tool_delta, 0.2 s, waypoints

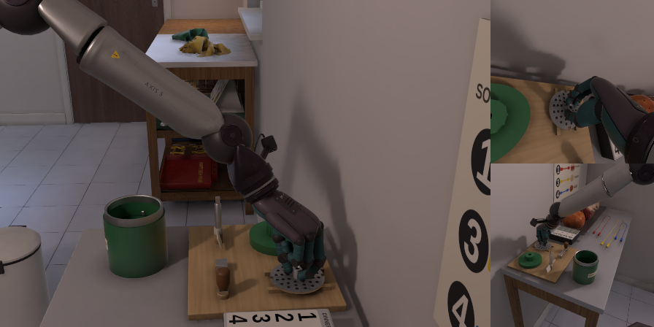R 82 476 738, 0 100 0, 91 0 -42, 11, tips 15 34 124, 24 60 125, 6 59 126, -10 40 66, -21 39 59. Camera 515, 0 37 93, 100 0 0

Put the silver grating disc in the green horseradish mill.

R500500500500500500495t500499500i500496500m500494500r500500500l500500500
